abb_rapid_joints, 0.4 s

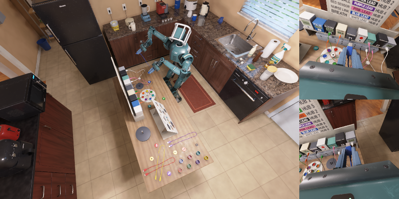R joints 129 50 -108 117 60 -71 78, 548 -209 374, 86 -7 -51, -8 -100 0, 17. L joints 111 48 -94 121 52 -77 78, 541 159 331, 85 -2 -52, -2 -100 1, 17. Torso joints 385. Base. Camera 941 1240 1508, -16 -51 -84, -91 42 -8
T_ROB_R: MoveAbsJ [129.0,50.1,-108.2,117.4,60.1,-71.3,77.8], vmax, fine, tool0;
T_ROB_R: g_MoveTo 17.0;
T_ROB_L: MoveAbsJ [110.9,47.5,-93.7,121.0,51.6,-76.6,78.5], vmax, fine, tool0;
T_ROB_L: g_MoveTo 17.0;
Set_torso [385.3];
Set_base [0.0,0.0,0.0];

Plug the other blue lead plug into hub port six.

T_ROB_R: MoveAbsJ [129.2,36.5,-105.6,95.7,73.4,-76.0,70.5], vmax, fine, tool0;
T_ROB_R: g_MoveTo 0.0;
T_ROB_L: MoveAbsJ [107.7,28.8,-95.2,103.3,58.2,-75.9,78.0], vmax, fine, tool0;
T_ROB_L: g_MoveTo 0.0;
Set_base [0.0,-0.1,0.0];
